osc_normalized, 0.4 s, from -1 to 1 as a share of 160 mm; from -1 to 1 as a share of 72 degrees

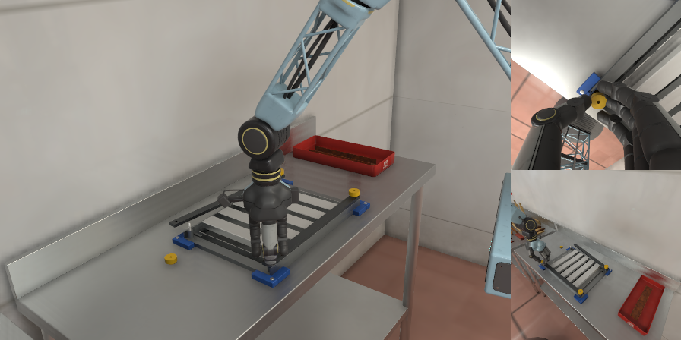R 602 186 66, 1 -3 -100, 49 -87 3, 22, tips 0 -19 175, 30 11 176, 0 26 179, -30 13 176. Camera 169 1003 665, 45 -80 -40, -88 -47 -5

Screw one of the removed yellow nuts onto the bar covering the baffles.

[0.023, -0.001, 0.001, 0.001, 0.001, -0.616, 0.90, 0.000, -0.033, 0.010, 0.000, 0.009, 0.006, 0.000, 0.018, 0.008, 0.000, 0.010, 0.007]
